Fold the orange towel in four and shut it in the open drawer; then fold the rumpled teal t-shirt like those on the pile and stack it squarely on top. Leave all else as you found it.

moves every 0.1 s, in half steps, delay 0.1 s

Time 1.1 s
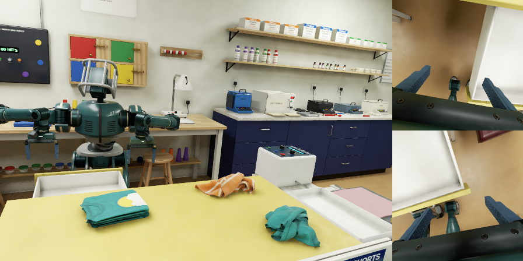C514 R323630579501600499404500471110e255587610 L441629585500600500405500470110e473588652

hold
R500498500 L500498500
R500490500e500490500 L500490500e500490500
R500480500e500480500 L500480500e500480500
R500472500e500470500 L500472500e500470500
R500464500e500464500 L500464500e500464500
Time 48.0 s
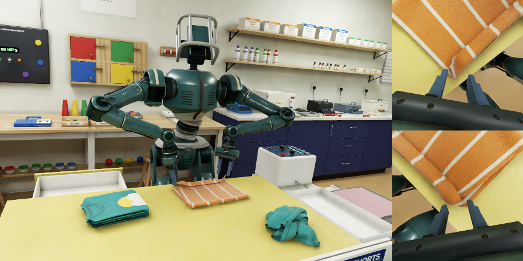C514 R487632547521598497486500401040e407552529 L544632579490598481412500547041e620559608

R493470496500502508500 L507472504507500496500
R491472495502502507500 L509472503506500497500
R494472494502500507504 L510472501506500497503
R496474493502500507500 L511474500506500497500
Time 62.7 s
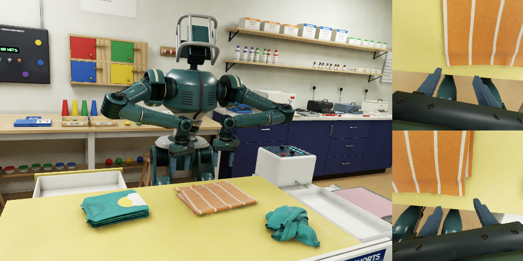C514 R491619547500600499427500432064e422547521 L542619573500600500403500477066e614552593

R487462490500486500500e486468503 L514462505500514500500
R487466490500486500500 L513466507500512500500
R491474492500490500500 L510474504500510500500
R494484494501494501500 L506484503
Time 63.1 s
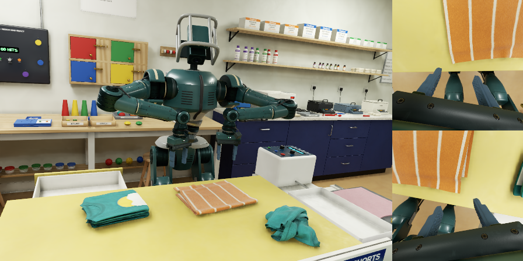C514 R488612545501600499433500426064e418541522 L545611575500600500401500487066e617547595

R497492497 L503492500500502500500
hold
hold
R504508501500506500500 L499510499500496500497
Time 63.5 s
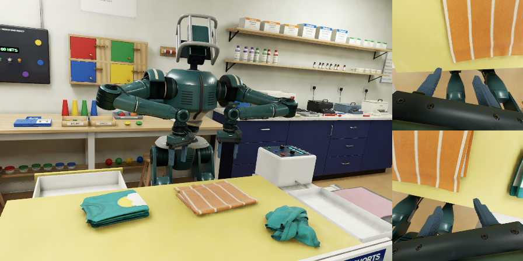C514 R488611545500600500434500425064e418540522 L545610575500600500401500488066e617546595

R510518501500512500492 L498520496500490500500
R517534502499522501500 L496534493500482500494
R521548504499530501487 L494548492500474500486
R521558504500536500500 L493558490501470501500
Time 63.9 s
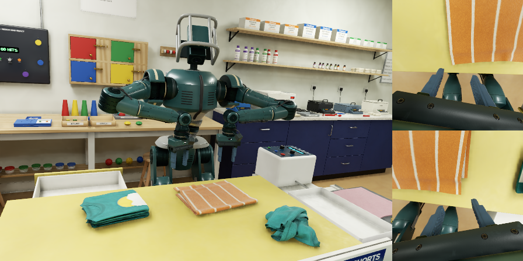C514 R491618546499600499423499436049e423545521 L544617573500600500403500475049e616551595

R518560504499536499495 L496562490501468501495
R514562503499532499500 L496564493500470500500
R510562501500526500500 L496564496500476500500e487532499
R504560501501516499500 L499564499
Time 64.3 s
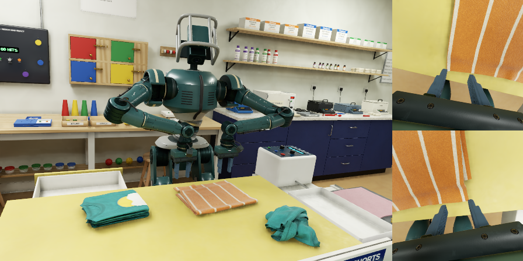C514 R494631546499600499410499456044e427554521 L543631572500600501411500455044e613559595

R503556503 L500560497
R501544501 L499546499
R500528500 L500530500
R500512500 L501514501
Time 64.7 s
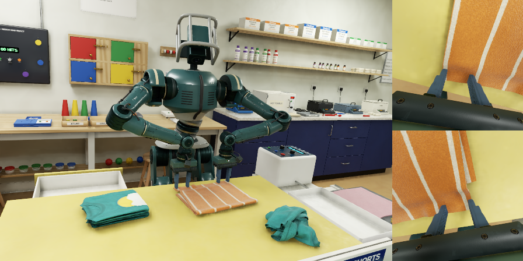C514 R495640546500600500409500458044e428559523 L543641572500600501411500454044e611563595

hold
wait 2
R501502499 L500502500
R501504499
R500504500 L500504500500498500500
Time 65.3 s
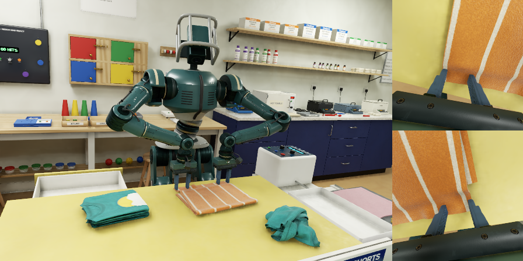C514 R495642546500600500409500458044e428560523 L543642572500600501411500454044e611564595

R500504500
R500504500 L500502500
R500504500
hold
R500504500500500500490 L500504500500500500490
R501504501500500500490 L499502499500500500490
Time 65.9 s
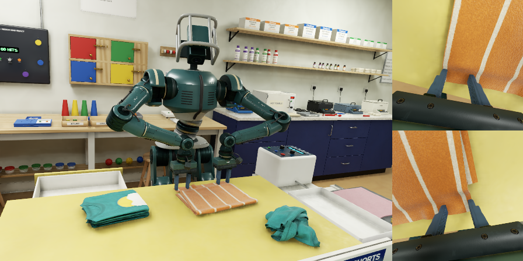C514 R495642546500600500409500458044e428560523 L543642572500600500412500453044e611564595

R506506503500500500490 L494502497500500500490
R507504504 L493504496501500499493
R506504503500500500490 L493504496500500500490
R506504503500500500490 L494502497
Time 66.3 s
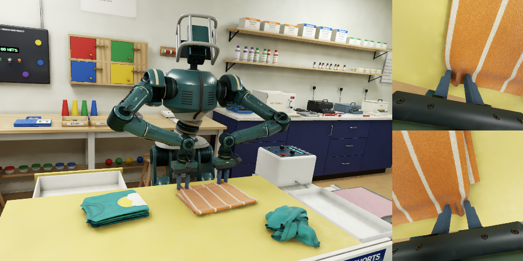C514 R496642547500600499409500458025e430561523 L542642571500600500412500453023e610565594

R506504503500500503492 L494502497500500500490
R507506504 L493504496500500500490
R507504504500500500495 L493504496501500499494
R507504504 L493502496
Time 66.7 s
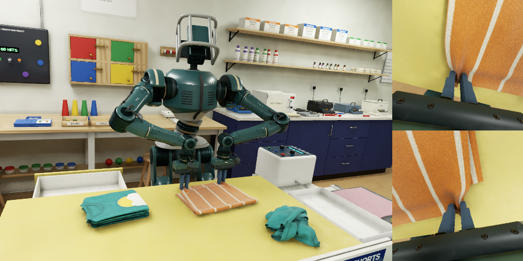C514 R497642547499600499409499458009e432561522 L541642570500600500412500453008e609565593

R507504504 L493502496
R507504504 L493504496
R507506504 L493504496
L496504499501500501490
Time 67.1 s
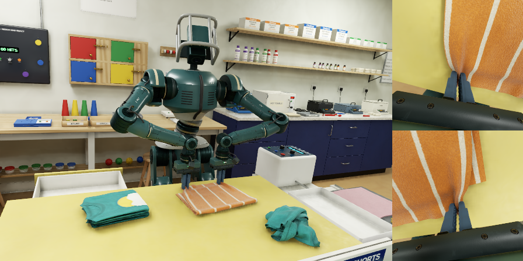C514 R499642548500600499409499458007e433562522 L539642569501600500412501453006e607566591

hold
hold
R503498497 L501496496
R504490490 L504488490
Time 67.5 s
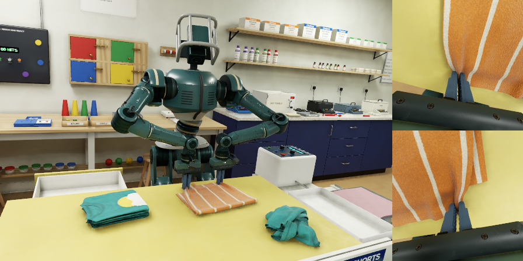C514 R499642548500600499409499458007e433561522 L539642569500600501412501453004e607565591

R505476480 L508474480499500501500
R506462470500498500495 L509460473
R511454466501496499500 L512454470
R512456464503496500500 L515456467
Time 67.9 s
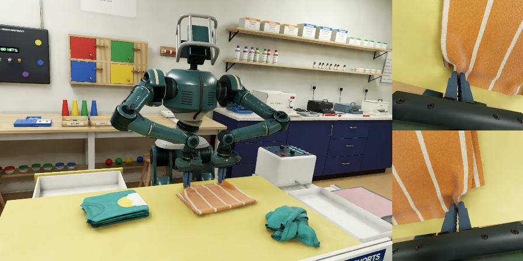C514 R501635543500600499410500457004e432556521 L541636565499600500412500453004e609561590

R513456463 L515456464
R515456461500498500500 L515456464499500499500
R516458460497498500500 L516458466
R518460461496500499500 L518458464497500500500
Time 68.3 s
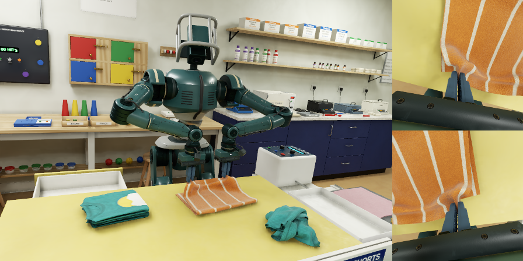C514 R504626535500600500411500455004e433550519 L544626557500600500412500453004e610555589

R522460460 L519458463496500499500
R522460460496500499500 L520460461
R522460460 L522462463497500497500
R522460460497498497500 L522460463
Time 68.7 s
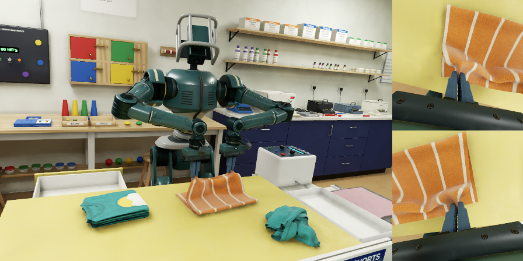C514 R508617527501600497410500456004e435546518 L548617549501600497412499453004e612549589

R522462460497498497500 L520460461497500497500
R520462459496500499500 L520460461497500497500
R522460457496500499500 L520458461497500497500
R522458457496500499500 L522458460496500499500
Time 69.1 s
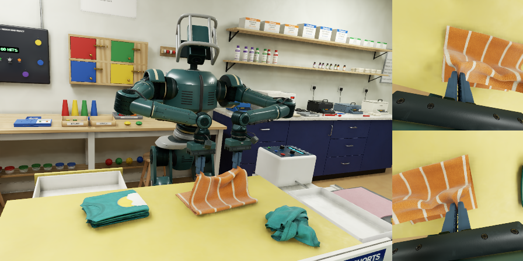C514 R513608518503600495410500455004e437541517 L553608540502600495412500453004e612544588

R522454457496500499500 L522454460494500497500
R523452456494500497500 L522454460
R522454457 L520454459497500497500
R523458456496498499500 L520456459496500496500
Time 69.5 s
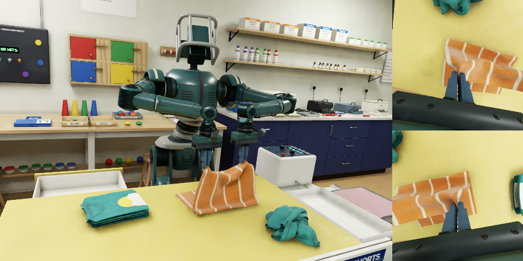C514 R517599509504600492410500455004e440538517 L557599533503600492412499453004e611540587

R522464454494500497500 L522462460494500497500
R522470457494500497500 L523468458494500497500
R522480457494500497500 L523480458
R523490456 L522490457494500497500
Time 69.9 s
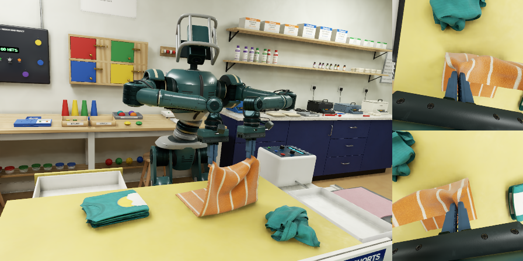C514 R523590499505599489411500455004e446534517 L562590522506599489412500453004e609536584

R526506450494500497500 L522506454493500496500
R527520448493498496500 L526520450493500496500
R526534447493498496500 L527534448493500496500
R526542447493500496500 L526542450493500496500
